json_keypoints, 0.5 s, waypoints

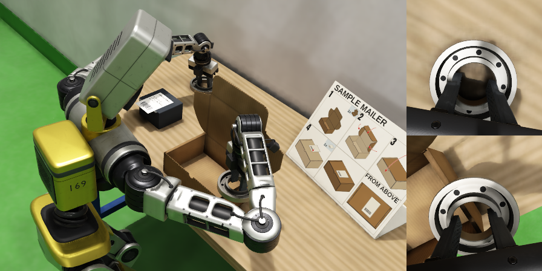R 351 -225 126, 0 0 -100, -14 -99 0, 39. L 642 388 20, 23 10 -97, 38 -92 0, 37. Base. Camera -354 -989 1125, 46 63 -63, 84 -54 8
{"right": {"points": [351.3, -224.7, 246.2, 354.9, -195.6, 126.1, 346.7, -254.3, 126.2]}, "left": {"points": [615.2, 375.9, 136.1, 653.4, 361.2, 19.7, 631.4, 413.9, 19.9]}, "base": [0.0, 0.0, 0.000]}

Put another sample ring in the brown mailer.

{"right": {"points": [344.9, -112.2, 244.8, 348.8, -80.8, 124.8, 340.1, -143.1, 124.8]}, "left": {"points": [615.1, 375.1, 134.9, 655.2, 358.4, 18.7, 630.8, 416.5, 19.0]}, "base": [0.0, -0.1, 0.000]}
